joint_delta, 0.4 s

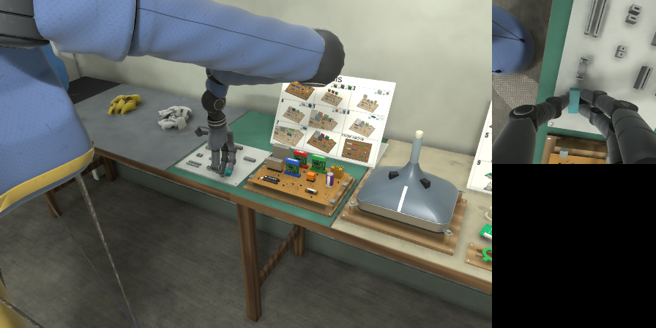R joints 70 19 -102 96 -71 -25 145, 659 30 795, 7 2 -100, 94 34 7, 16, tips 0 -19 177, 15 19 179, -15 18 179. Torso joints 866. Base. Camera -98 -829 1520, 60 60 -53, 67 -74 -6

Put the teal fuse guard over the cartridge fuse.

R534522498539487523531484t500521490i500483493m500484493
